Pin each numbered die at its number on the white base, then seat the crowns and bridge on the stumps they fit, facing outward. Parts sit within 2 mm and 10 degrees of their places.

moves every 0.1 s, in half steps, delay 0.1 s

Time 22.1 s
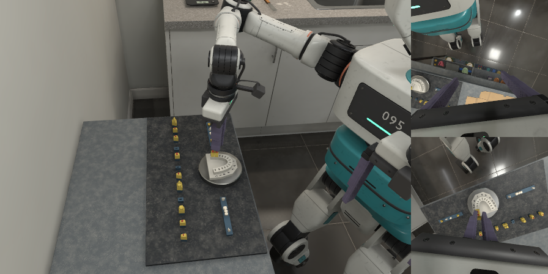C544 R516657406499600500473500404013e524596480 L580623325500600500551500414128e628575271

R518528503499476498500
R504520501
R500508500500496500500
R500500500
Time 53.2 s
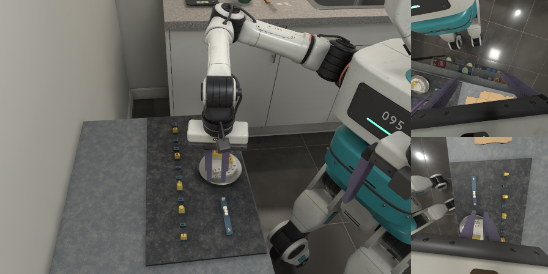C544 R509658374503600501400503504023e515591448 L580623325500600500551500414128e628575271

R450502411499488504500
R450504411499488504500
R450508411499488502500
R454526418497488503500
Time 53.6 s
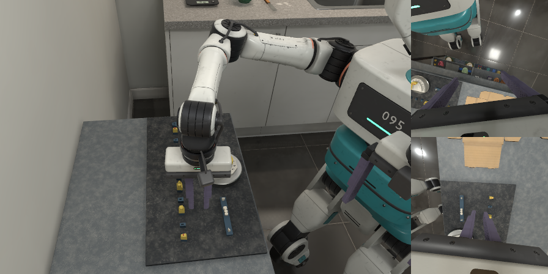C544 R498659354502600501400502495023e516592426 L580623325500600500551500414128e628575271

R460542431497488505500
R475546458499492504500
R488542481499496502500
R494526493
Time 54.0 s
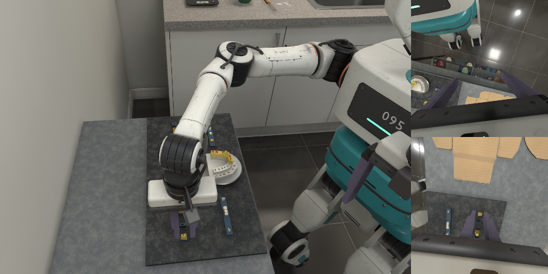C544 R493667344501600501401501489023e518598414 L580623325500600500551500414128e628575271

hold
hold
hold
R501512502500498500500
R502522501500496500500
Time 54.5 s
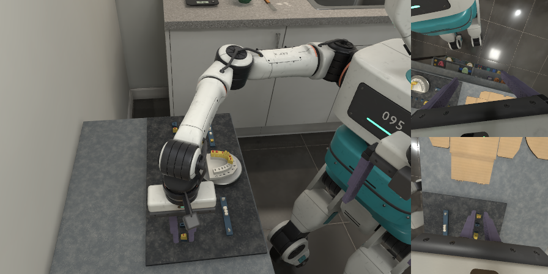C544 R492669344500600500401500488023e518599414 L580623325500600500551500414128e628575271

R502522501
R500514500
R500508500
hold
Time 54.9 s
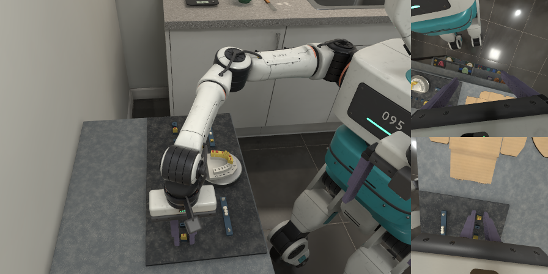C544 R493673344500600500401500487023e518601415 L580623325500600500551500414128e628575271

hold
R500500500500500500485
hold
hold
hold
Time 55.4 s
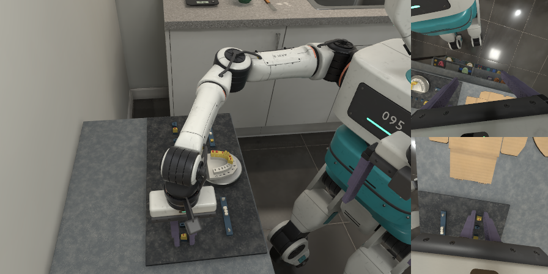C544 R493673344500600500401500487014e518601415 L580623325500600500551500414128e628575271

R500498500
R500486500
R501468502500502500500
R506448513500510500500
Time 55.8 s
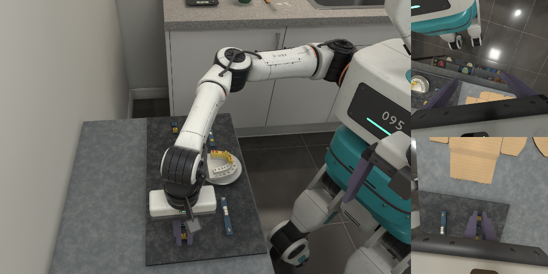C544 R493671344500600500401500487013e518599415 L580623325500600500551500414128e628575271

R515434529500520500500
R528436552500528500500e489458562
R538450570499530498500e489460581
R544470585501530498500
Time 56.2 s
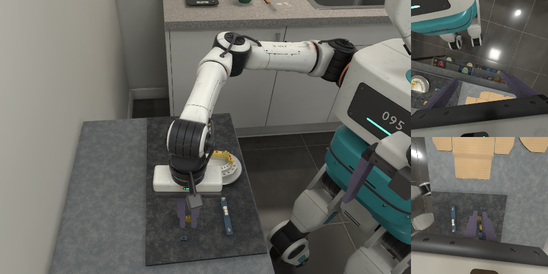C544 R498657354499600499400499506013e516591428 L580623325500600500551500414128e628575271

R546488591501530498500
R547498592501532498500
R549500592501532498500
R549500592504530499500
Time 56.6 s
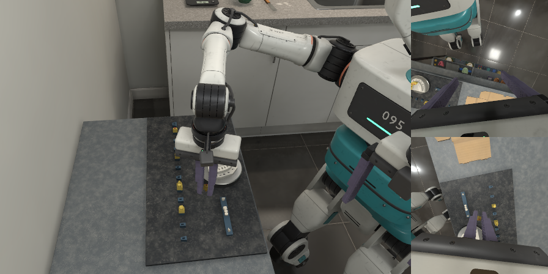C544 R507655372499600499404500527013e516589450 L580623325500600500551500414128e628575271

R548502590503530497500
R547510586501530498500
R543518579501528498500e523508577
R526528551501518498500
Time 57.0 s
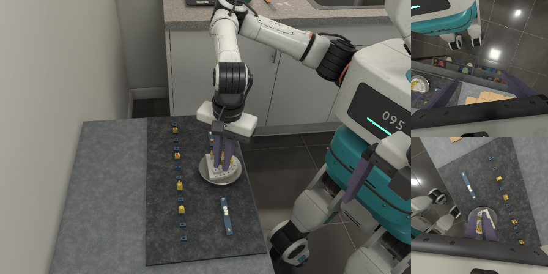C544 R518657393499600499413500550013e520590468 L580623325500600500551500414128e628575271

R510534520502510499500
R503524503
hold
hold
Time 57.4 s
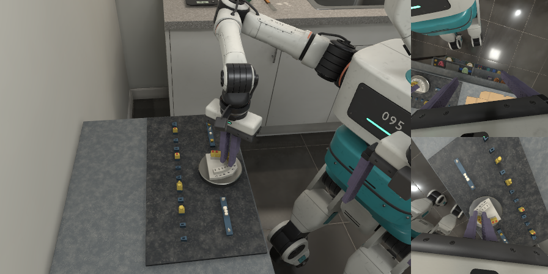C544 R520661395500600500416500554013e521592470 L580623325500600500551500414128e628575271

hold
R501506502
R501510504499500498500
R501510502
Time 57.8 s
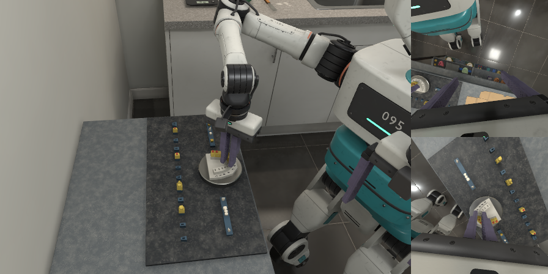C544 R520662396500600500416500554013e521592471 L580623325500600500551500414128e628575271

R498508501
R500506500
R500506500
hold
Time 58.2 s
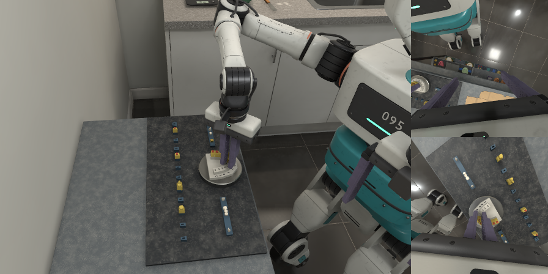C544 R520664396501600500416500554013e520593471 L580623325500600500551500414128e628575271

hold
hold
R500506500
R500510500
R500510500
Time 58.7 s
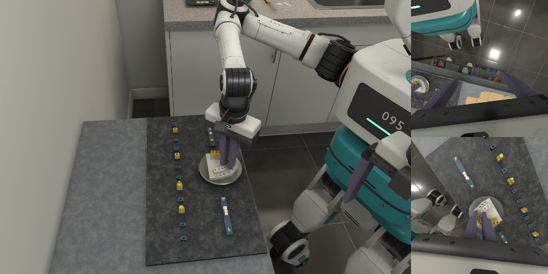C544 R520665396500600500416500554013e520594471 L580623325500600500551500414128e628575271

R500508500500500500510
R500504500500500500506
hold
hold
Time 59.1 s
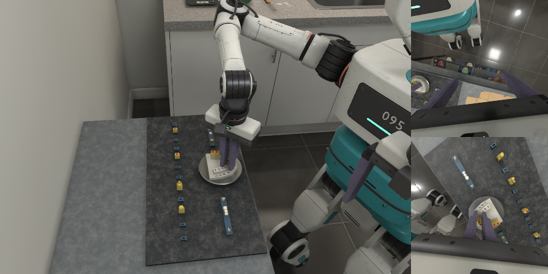C544 R520666396501600500416501554023e520594471 L580623325500600500551500414128e628575271

hold
hold
R500498500
R500488500
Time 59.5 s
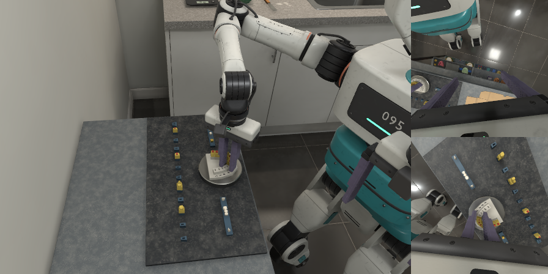C544 R520666396501600500416500554019e520594471 L580623325500600500551500414128e628575271

R498474499500498500504
R481468491500488500500
R461470482500478500500
R439482472500466500500
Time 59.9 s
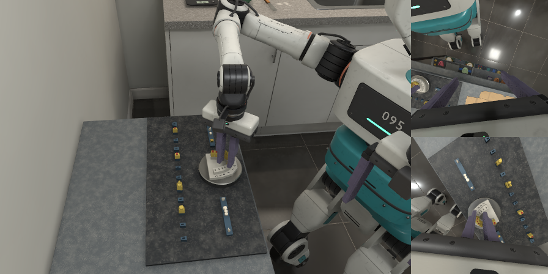C544 R516660394501600500411500546023e520592469 L580623325500600500551500414128e628575271

R423494465500456500500
R416500463500452500500e485496450
R416504463499454502500
R423516465499456502500
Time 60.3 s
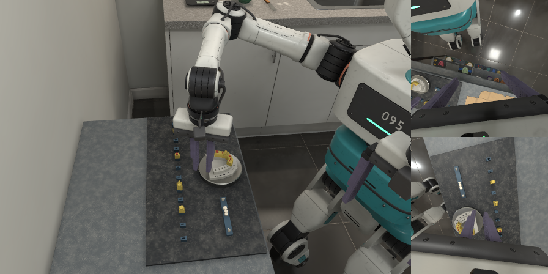C544 R496660385501600500400501510023e517592459 L580623325500600500551500414128e628575271

R433530470501458502500
R454534480501468502500
R478532490499480502500
R493520496499490502500
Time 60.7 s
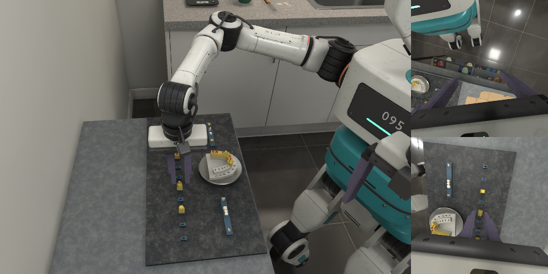C544 R488667382501600500401501488023e515596451 L580623325500600500551500414128e628575271

hold
hold
hold
R501514502
R502530501
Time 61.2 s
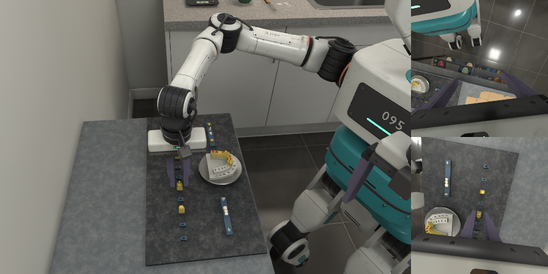C544 R488668382500600500401500488023e514597451 L580623325500600500551500414128e628575271

R502530499
R500520500
R500512500
R500506500500498500485
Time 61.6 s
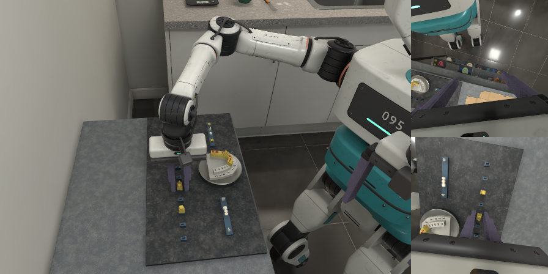C544 R488673382500600500401500488023e514599451 L580623325500600500551500414128e628575271

hold
hold
hold
hold
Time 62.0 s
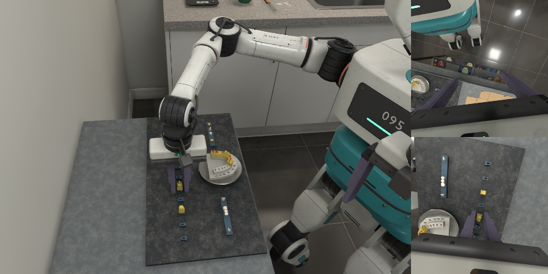C544 R488673382500600500401500487014e514599451 L580623325500600500551500414128e628575271

hold
R500496500
R500484500
R501468502500506500500
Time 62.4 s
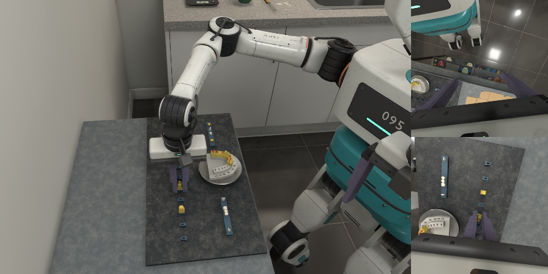C544 R488672382500600500401500487014e514598451 L580623325500600500551500414128e628575271

R512448507500528500500
R527438513500550500500
R546440522500564500500e512466534
R563452529500570500500e515470542
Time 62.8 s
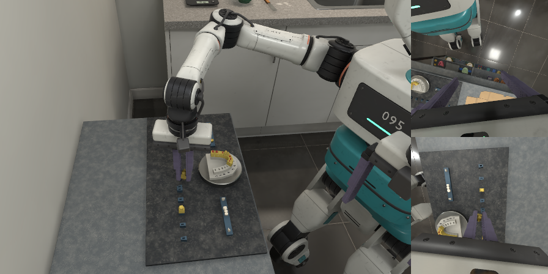C544 R494659384499600500402499520014e516592456 L580623325500600500551500414128e628575271

R575470534499572498500e516480547
R580486536499572498500
R580502536501572498500
R572516532501566498500
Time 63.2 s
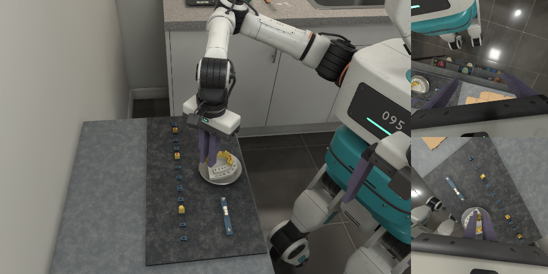C544 R513656393499600500431500573014e520590467 L580623325500600500551500414128e628575271

R548528521501548498500
R522534510501530498500
R507524504499514498500
R502508501
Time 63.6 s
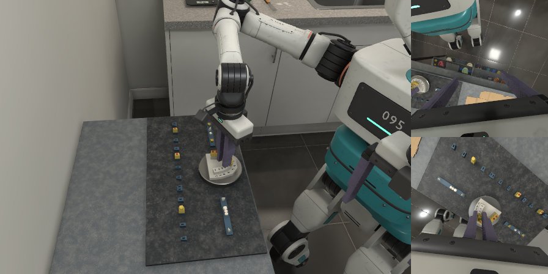C544 R517661395500600500447500585014e520592470 L580623325500600500551500414128e628575271

hold
R500500500500500500500
hold
R500504500
R502506499499500502500
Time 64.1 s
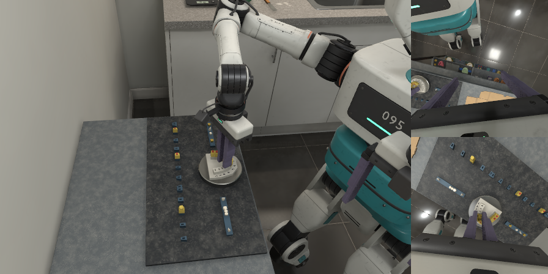C544 R518662395500600500447500585014e520592470 L580623325500600500551500414128e628575271

R502508499
R500508500
R500508500
R500506500
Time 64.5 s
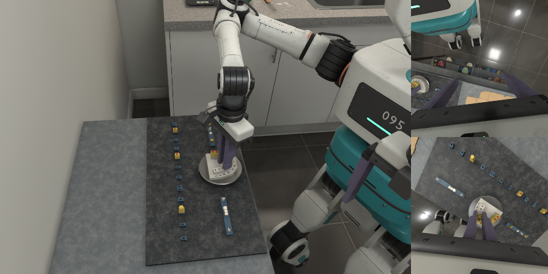C544 R518663395499600499447500585014e520592471 L580623325500600500551500414128e628575271

hold
R500502500
hold
hold
R500506500
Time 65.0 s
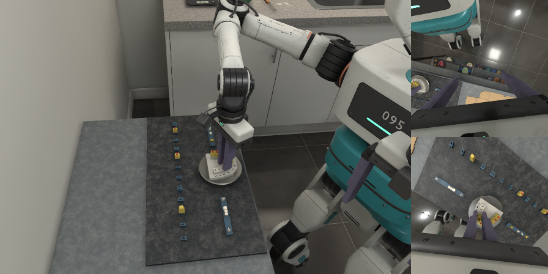C544 R518664395499600499447500585014e520593471 L580623325500600500551500414128e628575271

R500510500
R500510500
R500508500500498500510
R500504500500498500506
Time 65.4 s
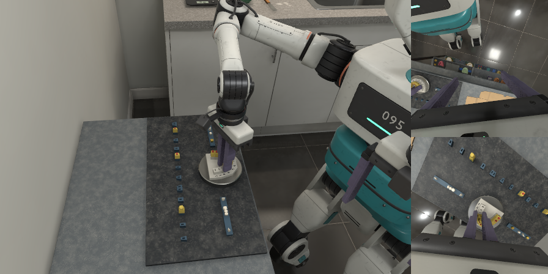C544 R518666395499600499446500584014e520593471 L580623325500600500551500414128e628575271

hold
hold
hold
hold
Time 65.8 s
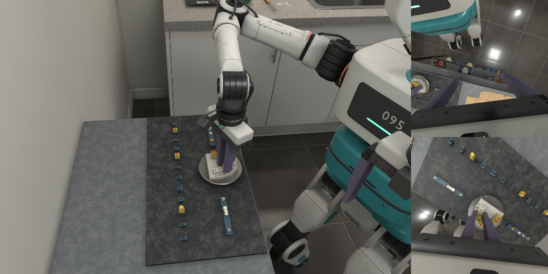C544 R518666395499600499446500584020e520594471 L580623325500600500551500414128e628575271

R500496500
R500484500
R497470503500498500503e506484505
R479462521500484500500e512486519
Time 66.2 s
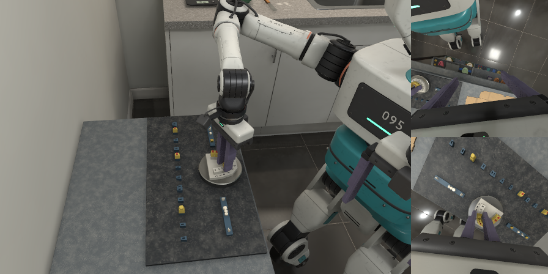C544 R517662396499600499444500583020e521592471 L580623325500600500551500414128e628575271

R461462543500466500500
R444478563500452500500
R431494577502446499500
R427500583502442499500
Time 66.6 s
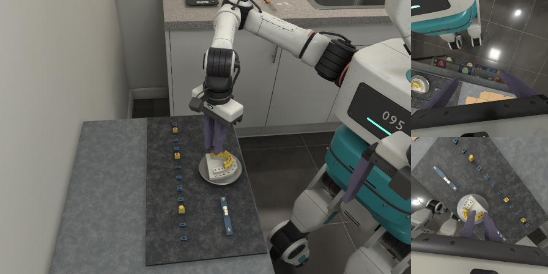C544 R506657408500600499421500562023e526594481 L580623325500600500551500414128e628575271

R427500583502440499500
R428502580502440501500
R430508580501442502500
R433524575500442500500
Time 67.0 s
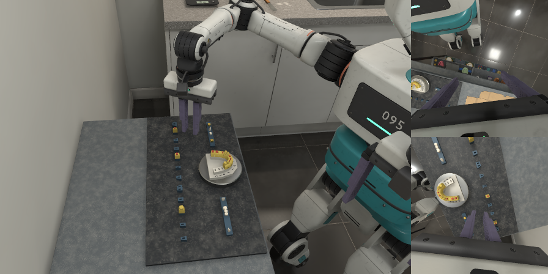C544 R490658426500600499402500522023e530599490 L580623325500600500551500414128e628575271

R440540564502444501500e510510514
R462548541502458501500e504506505
R482542518501472502500
R495526506501486502500
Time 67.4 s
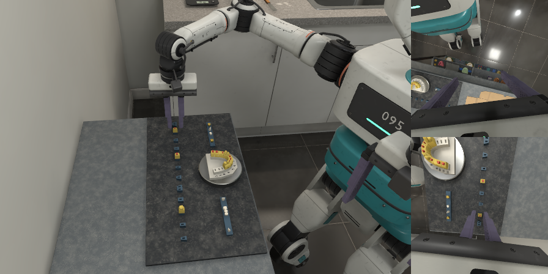C544 R481667436501600500401500490023e532601491 L580623325500600500551500414128e628575271

hold
R500500500
R500500500
R500502500
R501512498
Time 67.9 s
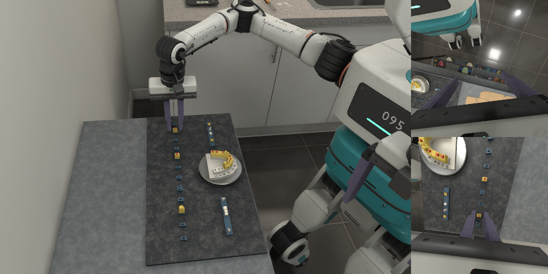C544 R481669436500600500401500488023e532602492 L580623325500600500551500414128e628575271

R501520498500498500500
R500520500
R500514500
R500508500
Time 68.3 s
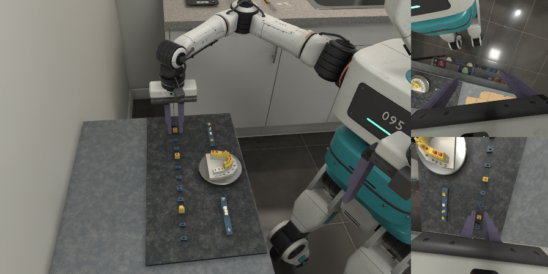C544 R481672436500600500401500487023e532603492 L580623325500600500551500414128e628575271

R500504500500500500485
hold
hold
hold
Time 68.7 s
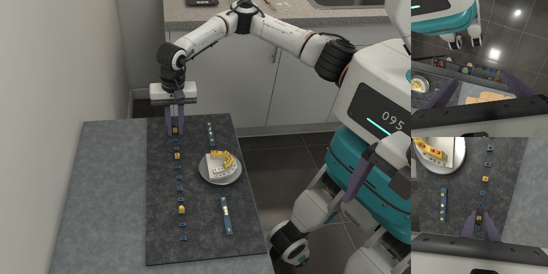C544 R481673436500600500401500487014e532603492 L580623325500600500551500414128e628575271

R500498500
R500486500
R501472498500504500500
R508452491500520500500
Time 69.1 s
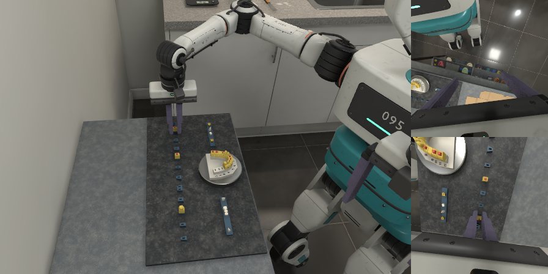C544 R481670436500600500401500488013e532602492 L580623325500600500551500414128e628575271

R515438479500536500500
R530438460500548500500
R545448442502556499500
R554466431501558498500e484474474
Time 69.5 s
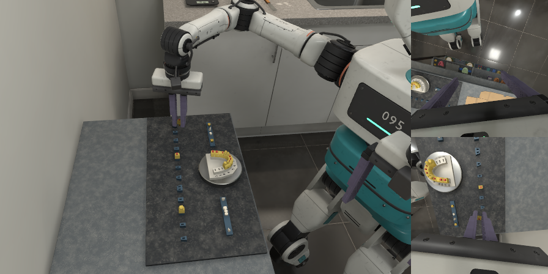C544 R488657428499600500403499523013e530599489 L580623325500600500551500414128e628575271

R557482424499558498500
R558494424498558501500
R560500423498560501500
R560500423499560498500
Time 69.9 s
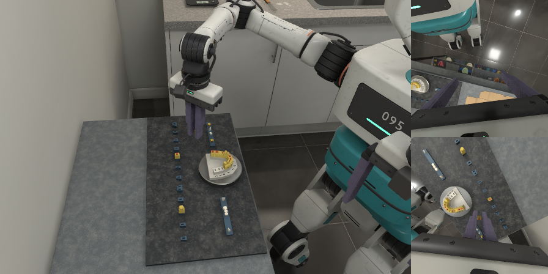C544 R501655411499600500422499562013e526594481 L580623325500600500551500414128e628575271

R558502424499558498500
R555508427498556501500e481474449
R548518437498552501500
R530526462498534499500
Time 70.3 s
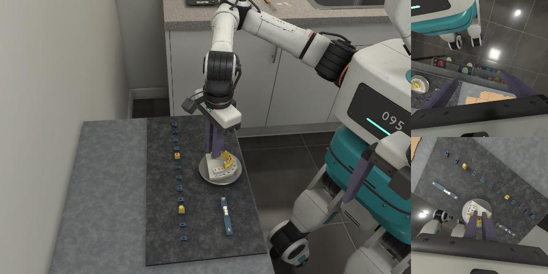C544 R514658394500600501457499590013e521589470 L580623325500600500551500414128e628575271

R511532486499516498500
R499522498
R498508501
hold
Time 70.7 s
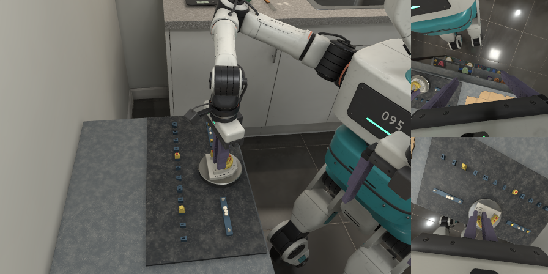C544 R514661393500600500460500592013e520591468 L580623325500600500551500414128e628575271

hold
R501504502
R502506501
R502508501
R502508499
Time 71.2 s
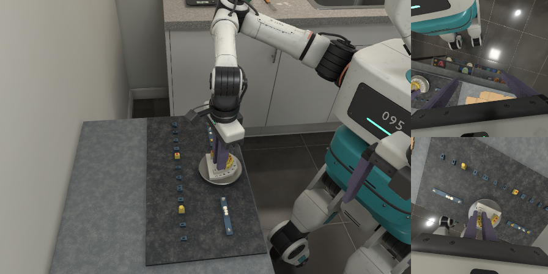C544 R514662394500600500460500592013e520591468 L580623325500600500551500414128e628575271

R500508500
R500506500
hold
hold
